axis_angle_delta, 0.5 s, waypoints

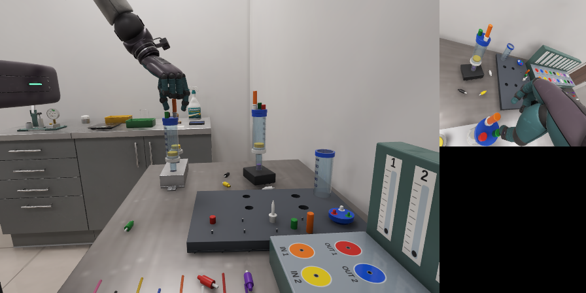R 338 336 238, 2 8 -100, 94 -35 -1, 29, tips 16 16 125, 15 77 125, 6 44 74, -10 40 66, -22 40 59. Base. Camera 594 -337 290, -19 95 -23, 98 19 -3

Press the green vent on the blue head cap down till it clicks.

position: -2.2 0.9 0.6; rotation: -0.68 -0.24 0.69 5.4; gripper: 1.8; thumb: 0.0 0.7 -0.1; index: 0.0 -0.8 0.0; middle: 0.0 0.0 0.0; ring: 0.0 0.0 0.0; little: 0.0 0.0 0.0
base: 0.0 0.0 0.0
